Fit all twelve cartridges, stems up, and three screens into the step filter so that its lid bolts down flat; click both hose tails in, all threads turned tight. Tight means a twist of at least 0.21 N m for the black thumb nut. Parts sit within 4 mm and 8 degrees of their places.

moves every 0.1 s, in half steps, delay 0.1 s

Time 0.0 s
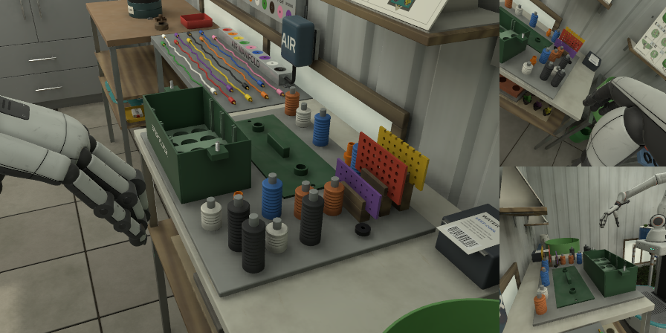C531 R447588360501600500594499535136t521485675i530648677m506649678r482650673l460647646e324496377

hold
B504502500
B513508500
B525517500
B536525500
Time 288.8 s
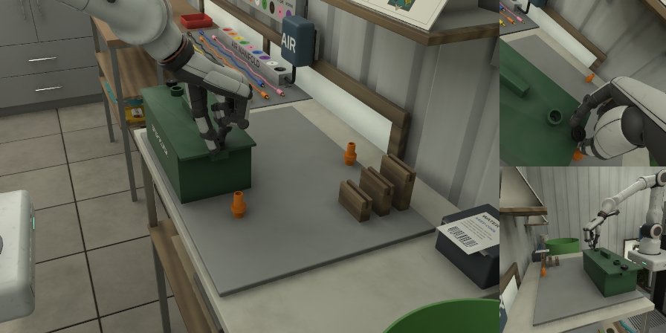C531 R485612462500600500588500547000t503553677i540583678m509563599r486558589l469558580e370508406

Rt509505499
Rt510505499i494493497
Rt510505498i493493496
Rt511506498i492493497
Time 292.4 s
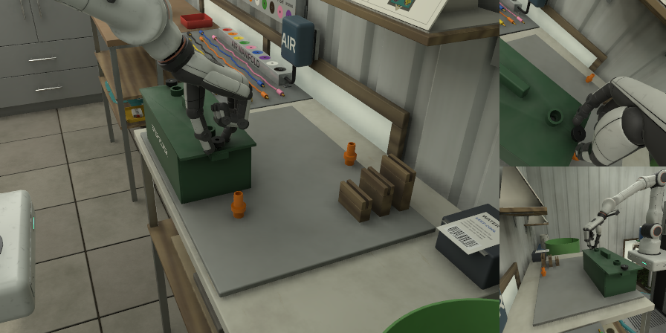C531 R485612462500600500588500547010t505544677i538589679m509563599r486558589l469558580e370508406

Rt507511499i495490498
Rt509511499i494489497
Rt509506500i495492498
Rt510505499i495492497
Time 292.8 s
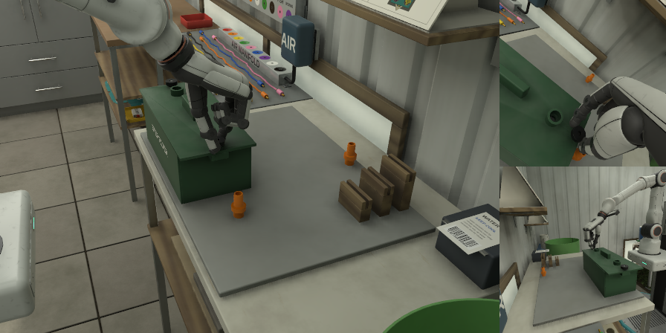C531 R485612462500600500588500547000t504553677i539583679m509563599r486558589l469558580e370508406

Rt511505499i494493497
Rt512505498i493493496
Rt512506498i492492497
Rt513507498i492492497
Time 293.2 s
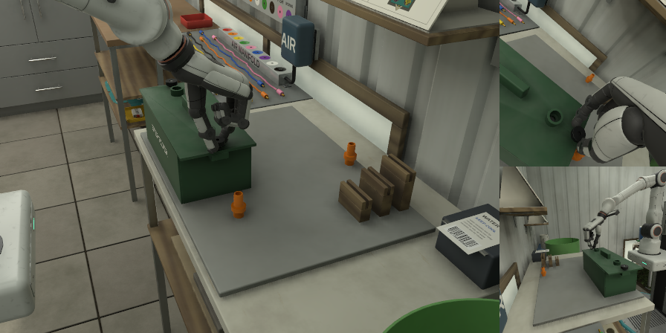C531 R486612462500600500588500547004t508549677i534586679m509563599r486558589l469558580e370508406

Rt512508497i493490497
Rt511510497i495490497
Ri497489497
Rt503498500i498502500
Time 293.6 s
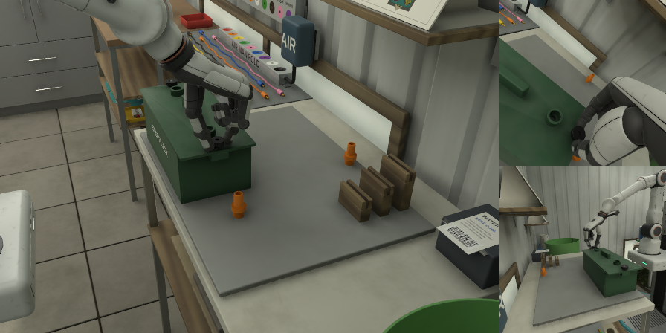C531 R486613461500600500588500547010t518545677i524589679m509563599r486558589l469558580e370508406

Rt501495500i499505500
Rt500495500i501505500
Rt493498500i506502500
Rt486503500i513498500
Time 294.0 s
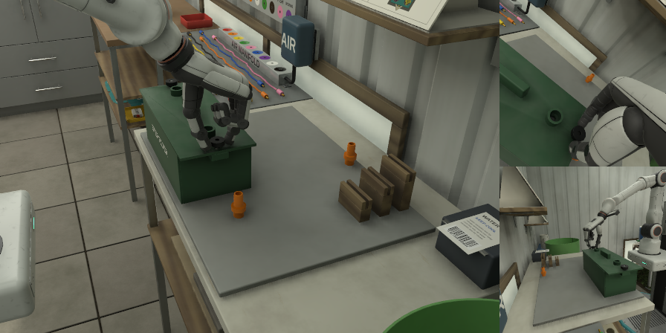C531 R485612461500600500588500547016t521541677i522593679m509563599r486558589l469558580e370508406

Rt482508500i516493500
Rt487510499i512491499
Rt496509499i504491499
Rt505510499i497490498
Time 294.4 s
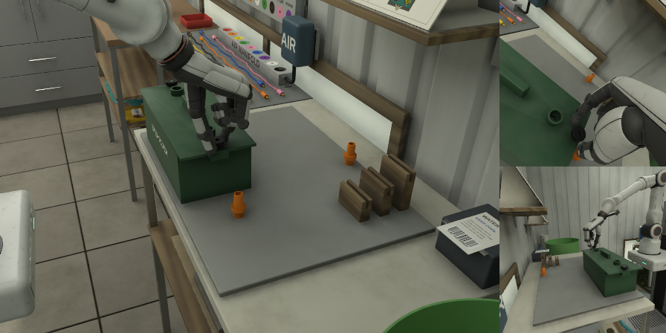C531 R485612462500600500588500547007t502547677i540587679m509563599r486558589l469558580e370508406

Rt509511499i494489498
Rt509506500i495492498
Rt509505500
Rt510504499i495494497
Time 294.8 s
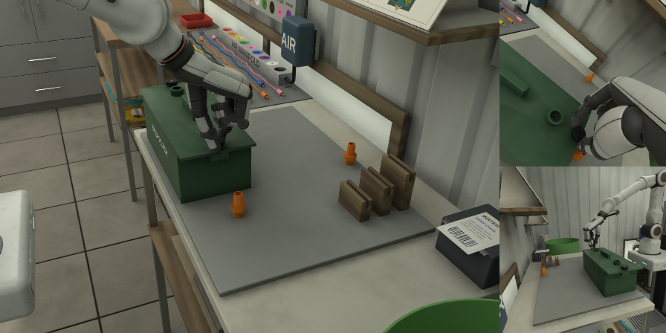C531 R485612462500600500588500547000t505553677i538582679m509563599r486558589l469558580e370508406

Rt511504499i494494497
Rt511505498i492494497
Rt512506498i492493497
Rt512507497i492492497
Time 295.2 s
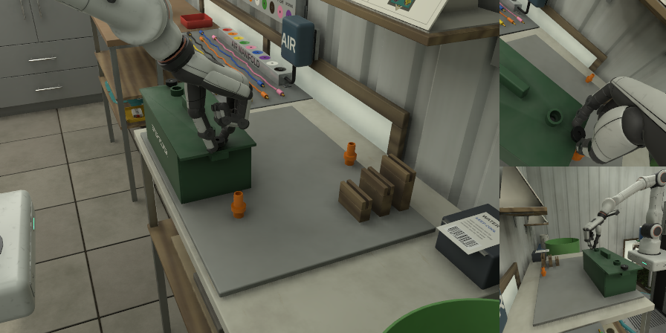C531 R486612462500600500588500547004t510549677i533586679m509563599r486558589l469558580e370508406

Rt512509497i494491497
Rt511510497i496490497
Rt505499500i497501500
Rt502497500i498504500
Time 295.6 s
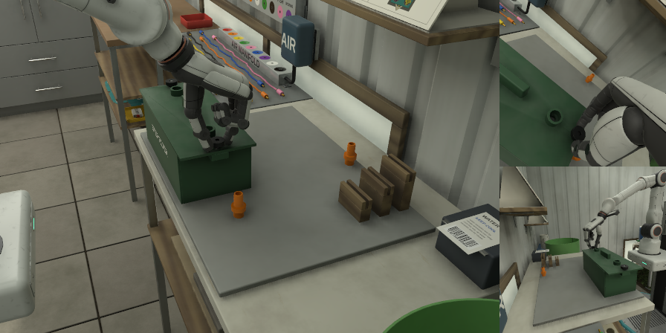C531 R486613461500600500588500547010t519544677i523589679m509563599r486558589l469558580e370508406

Rt501496500i499505500
Rt497497500i504504500
Rt489501500i511500500
Rt483506500i516495500
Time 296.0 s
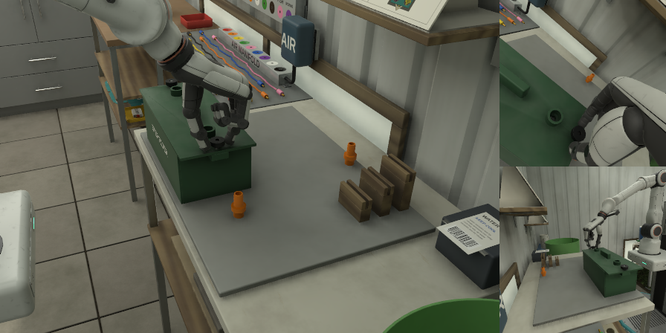C531 R485612461500600500588500547017t520540677i523593679m510563599r486558589l469558580e370508406

Rt484509500i515491500
Rt492510499i508491499
Rt501510499i499490499
Rt508511499i495489498
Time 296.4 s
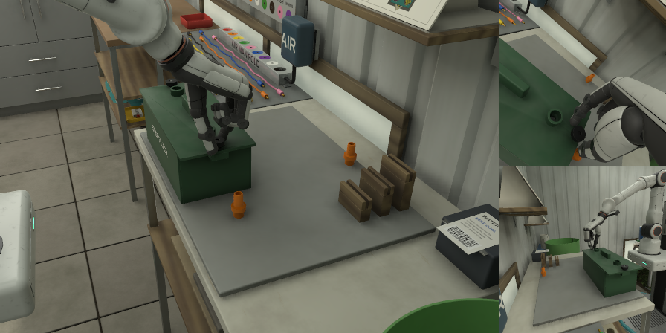C531 R485612462500600500588500547004t501548677i541585678m509563599r486558589l469558580e370508406

Rt509510499i494489497
Rt509506500i495492498
Rt510505499i495493497
Rt511505499i494493497
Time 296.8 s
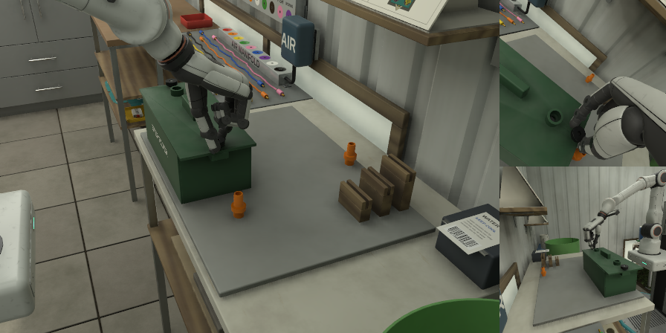C531 R485612462500600500588500547000t504553677i538582679m509563599r486558589l469558580e370508406

Rt512505498i492494496
Rt513506498i491493497
Rt514507497i492492496
Rt513508497i494490497
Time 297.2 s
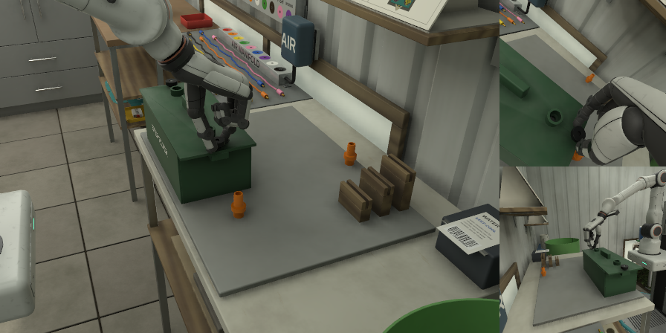C531 R486613462500600500588500547006t510548677i531588679m509563599r486558589l469558580e370508406

Rt511510497i495489497
Ri497489497
Rt502497500i498502500
Rt501495500i500505500
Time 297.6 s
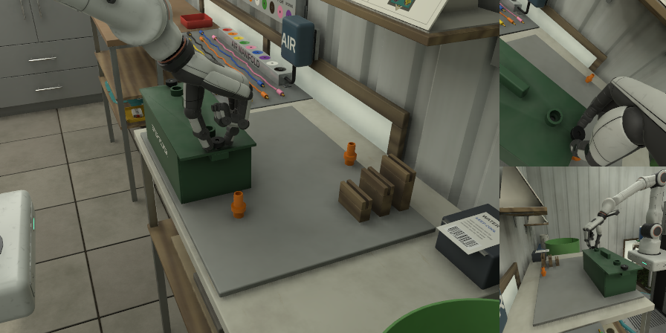C531 R486613461500600500588500547010t521545677i522589679m509563599r486558589l469558580e370508406

Rt498495500i502505500
Rt492499500i508502500
Rt484504500i514497500
Rt483509500i516492500
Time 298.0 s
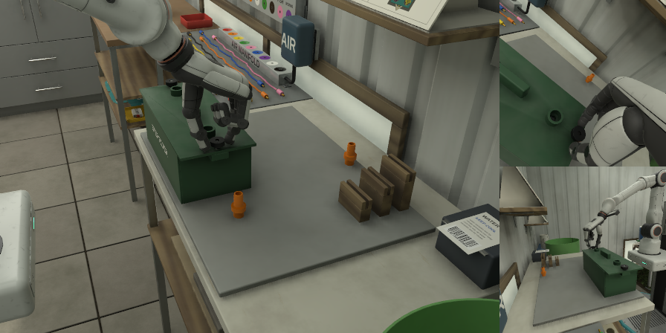C531 R485612461500600500588500547017t518540677i525594679m509563599r486558589l469558580e370508406

Rt489509500i511491500
Rt498510499i503491499
Rt506511499i496489498
Rt509511499i494489497
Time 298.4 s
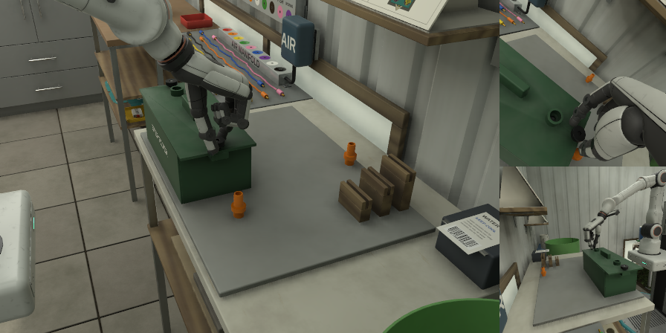C531 R485612462500600500588500547002t502550677i541584679m509563599r486558589l469558580e370508406

Rt509505500i495492498
Ri495493498
Rt510504499i494494497
Rt510504498i493494496
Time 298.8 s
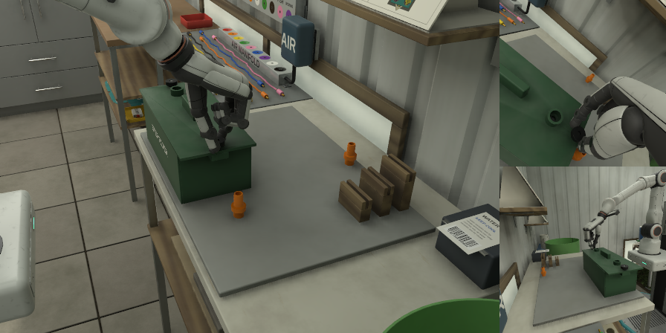C531 R485612462500600500588500547000t506552677i538583679m509563599r486558589l469558580e370508406

Rt512505498i493493497
Rt513506498i493492497
Rt513508497i493492497
Rt512509497i494491497
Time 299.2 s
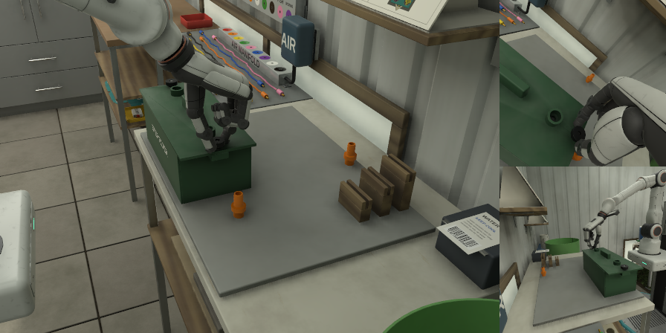C531 R486613462500600500588500547007t512547677i530587679m509563599r486558589l469558580e370508406

Ri496490497
Rt504499500i497502500
Rt502496500i498505500
Rt501496500i500505500
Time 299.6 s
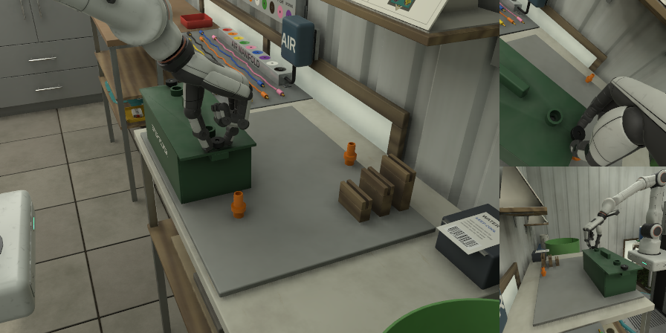C531 R486613461500600500588500547011t520544677i522589679m509563599r486558589l469558580e370508406

Rt495498500i505503500
Rt487502500i512499500
Rt482507500i516494500
Rt485509500i514491500
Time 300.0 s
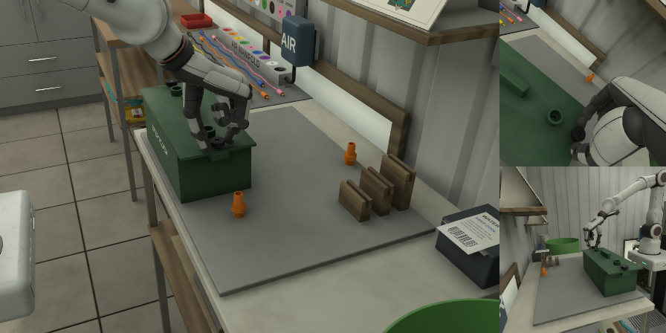C531 R485612462500600500588500547016t515541677i528593679m509563599r486558589l469558580e370508406

Rt494509499i506491499
Rt503510499i498490498
Rt509511498i494489497
Rt510507500
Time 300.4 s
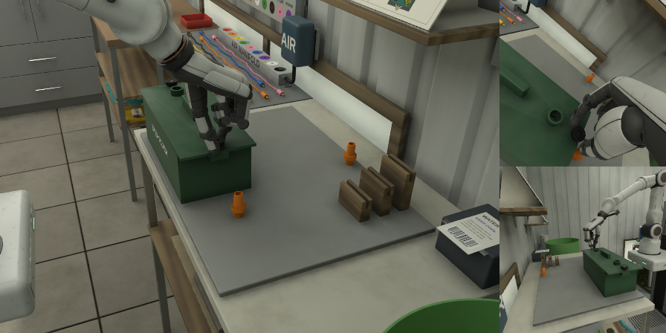C531 R485612462500600500588500547000t502552677i540583678m509563599r486558589l469558580e370508406

Rt509505500i495492498
Rt510505500i495493498
Rt511505498i494494497
Rt512505498i493493497
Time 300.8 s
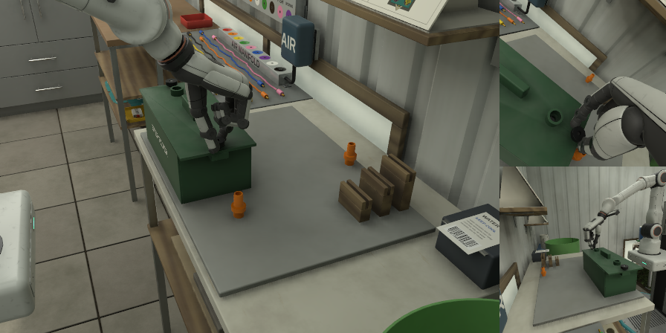C531 R485612462500600500588500547000t505552677i537583679m509563599r486558589l469558580e370508406

Rt513506498i492493497
Rt514507498i492492497
Rt513509497i493491497
Rt511510497i495490497
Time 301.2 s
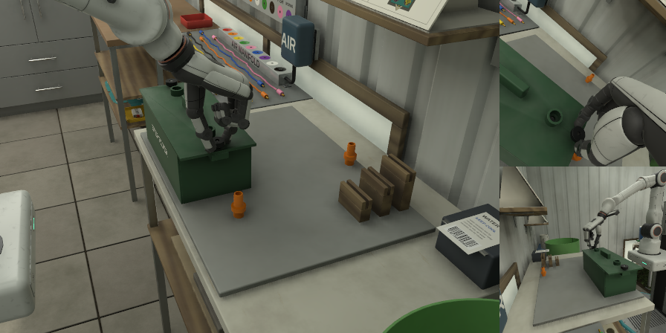C531 R486612461500600500588500547008t513546677i528588679m509563599r486558589l469558580e370508406

Rt505499500i496501500
Rt503497500i499503500
Rt502495500i500505500
Rt498497499i503503499
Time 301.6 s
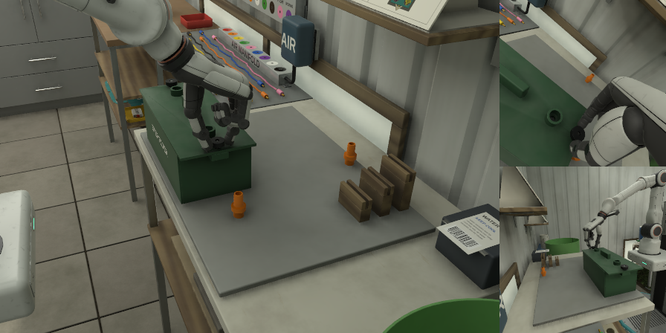C531 R486612461500600500588500547013t520543677i522591679m510563599r486558589l469558580e370508406

Rt490500500i509500500
Rt483505500i515495500
Rt483509500i516492500
Rt490510499i509491499
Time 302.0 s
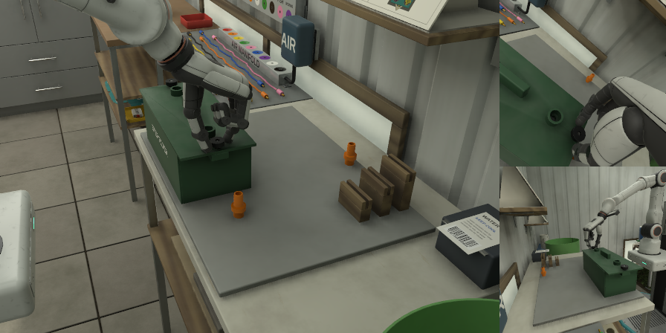C531 R485612462500600500588500547015t511541677i532592679m509563599r486558589l469558580e370508406

Rt500510499i501491499
Rt507511499i495489498
Rt509510499i494489497
Rt509505500i495492498
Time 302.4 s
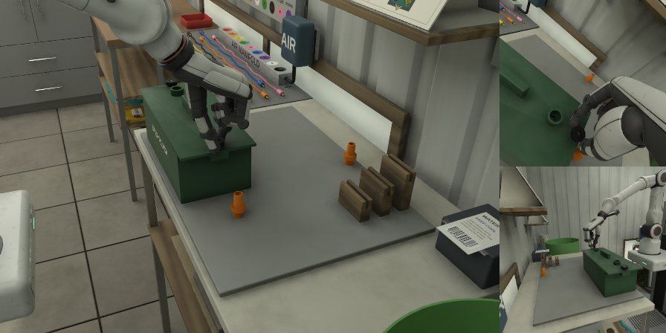C531 R485612462500600500588500547000t504553676i540582678m509563599r486558589l469558580e370508406

Ri495493498
Rt510504499i494493497
Rt511505498i493493496
Rt512505498i492493497
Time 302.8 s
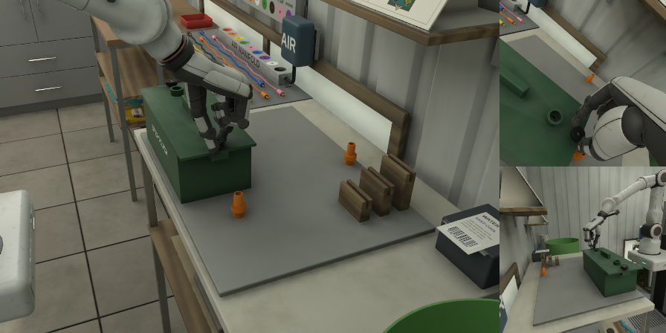C531 R486612462500600500588500547001t507551677i536584679m509563599r486558589l469558580e370508406

Rt512506498i492493497
Rt512508497i493491497
Rt511510497i494490497
Rt509511497i497490497
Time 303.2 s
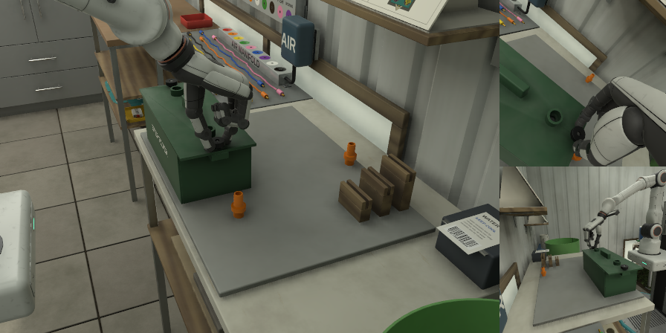C531 R486612462500600500588500547009t515546677i526588679m509563599r486558589l469558580e370508406

Rt504498500i498502500
Rt501495500i499505500
Rt500495500i501505500
Rt493498500i506503500
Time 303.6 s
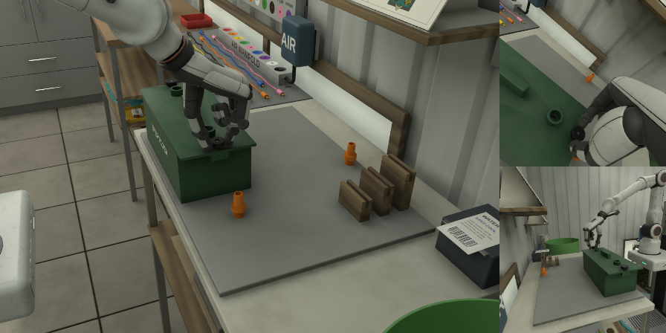C531 R485612461500600500588500547013t521543677i522591679m510563599r486558589l469558580e370508406

Rt486503500i513498500
Rt482508500i516493500
Rt487510500i513491500
Rt496510499i505491499
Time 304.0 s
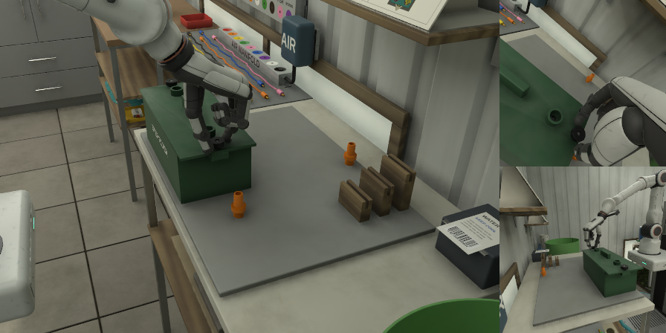C531 R485612462500600500588500547012t507543677i535590679m509563599r486558589l469558580e370508406

Rt505511499i497490498
Rt509511499i494489497
Rt509506500i494492498
Rt509505500i495493498
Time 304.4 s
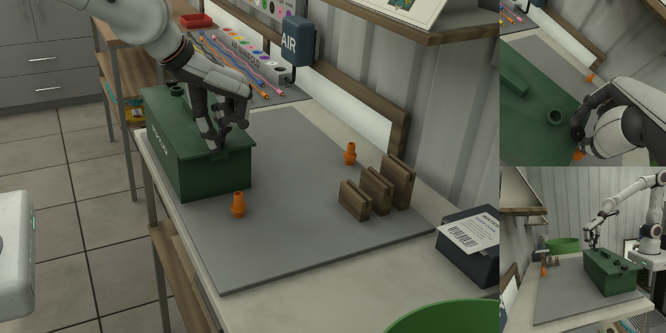C531 R485612462500600500588500547000t504553677i539582678m509563599r486558589l469558580e370508406

Rt510504499i495493497
Rt511504498i494493497
Rt513505498i493494497
Rt513506498i492493497
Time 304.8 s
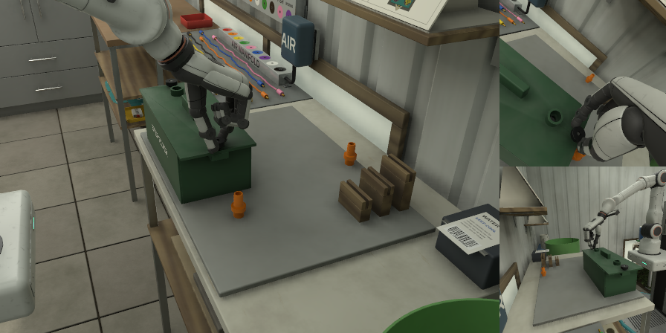C531 R486612462500600500588500547002t507550677i535584679m509563599r486558589l469558580e370508406

Rt513508498i492492497
Rt512510497i493491497
Rt511511497
Rt505499499i497501499
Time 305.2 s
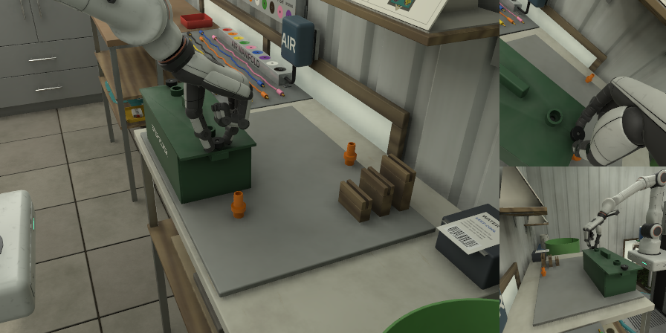C531 R486612461500600500588500547010t516545677i524589679m509563599r486558589l469558580e370508406

Rt503496500i499504500
Rt502495500i500505500
Rt497497500i504503500
Rt489501500i511499500
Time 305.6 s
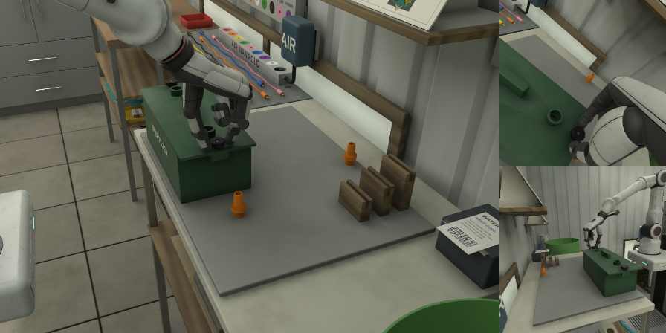C531 R485612461500600500588500547015t521541677i522593678m510563599r486558589l469558580e370508406

Rt483506500i516494500
Rt484509500i515491500
Rt491510499i507491499
Rt501510499i499491499
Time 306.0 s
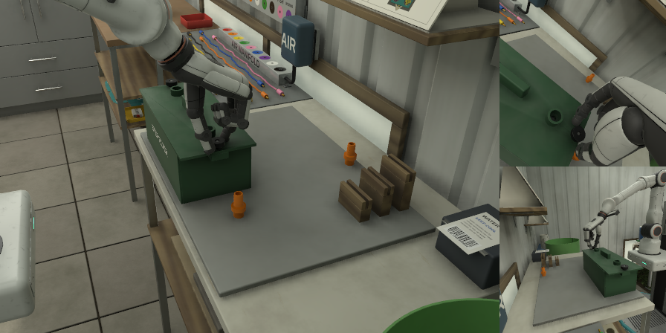C531 R485612462500600500588500547009t504545677i539588679m509563599r486558589l469558580e370508406

Rt508511499i495489498
Rt509510499i494489497
Rt509506500i495492498
Rt510505499i494493497
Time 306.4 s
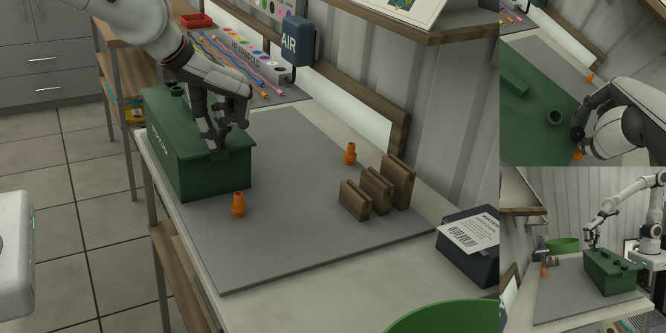C531 R486612462500600500588500547000t504553676i539582679m509563599r486558589l469558580e370508406

Rt511505499i494493497
Rt512505498i493493496
Rt512506498i492492497
Rt512507497i492492496
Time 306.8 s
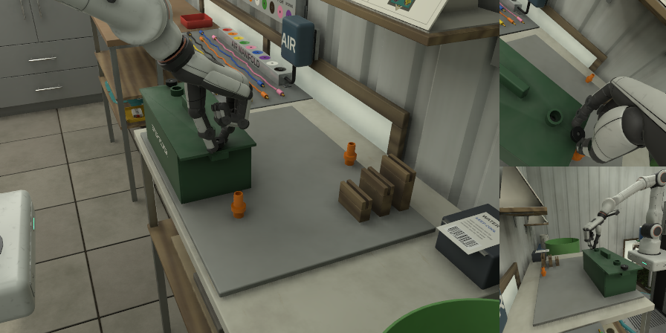C531 R486612462500600500588500547004t509549677i534586679m509563599r486558589l469558580e370508406

Rt511508497i493491497
Rt510510497i495490497
Rt508511497
Rt503497500i498503500
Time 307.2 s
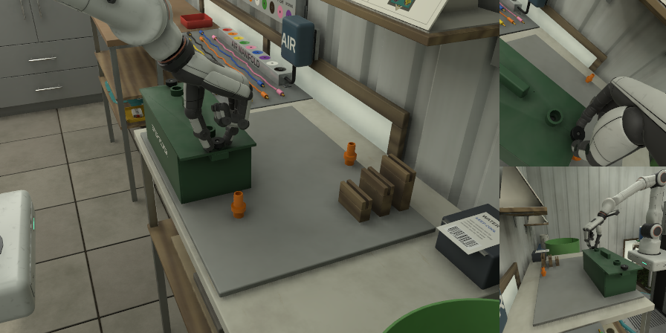C531 R486613461500600500588500547009t518545677i524589678m509563599r486558589l469558580e370508406

Rt501495500i499505500
Rt499495500i502505500
Rt492498500i508502500
Rt485504500i514497500
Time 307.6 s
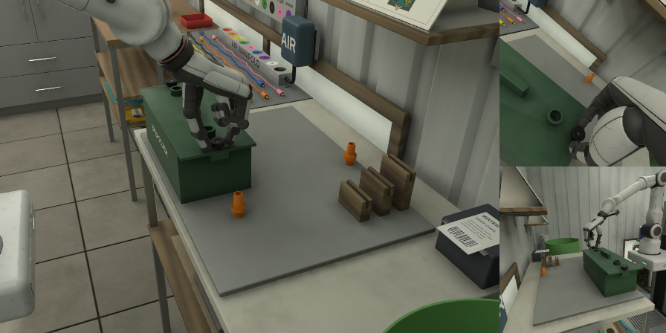C531 R485612461500600500588500547016t520541677i522593678m510563599r486558589l469558580e370508406

Rt483509500i516492500
Rt488510500i510491500
Rt498510499i503491499
Rt506511499i496490498
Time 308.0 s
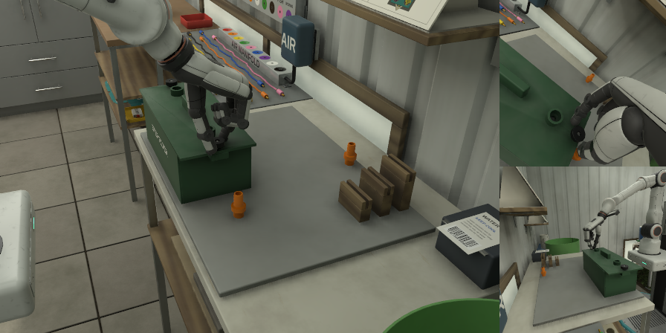C531 R485612462500600500588500547006t502547677i540586679m509563599r486558589l469558580e370508406

Rt509511499i494489497
Rt509505500i495492498
Ri495493498
Rt510504499i495494497
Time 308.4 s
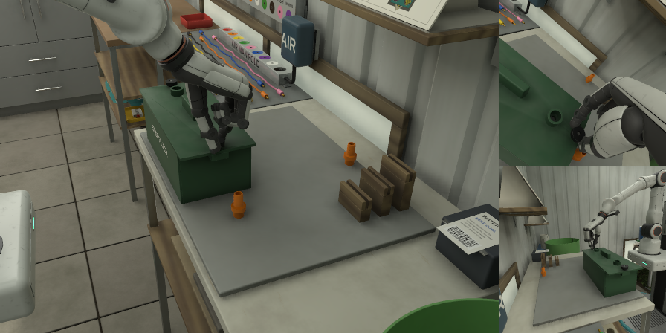C531 R485612462500600500588500547000t504554677i538582679m509563599r486558589l469558580e370508406

Rt511504498i493494497
Rt512505498i492494497
Rt513506498i492493497
Rt513508497i493492496
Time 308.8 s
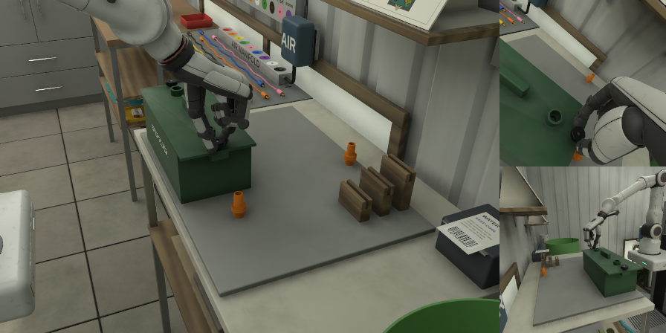C531 R486613462500600500588500547005t509548677i532586679m509563599r486558589l469558580e370508406

Rt512510497i495490497
Rt510511497i497490497
Rt504499500i497501500
Rt503496500i499504500
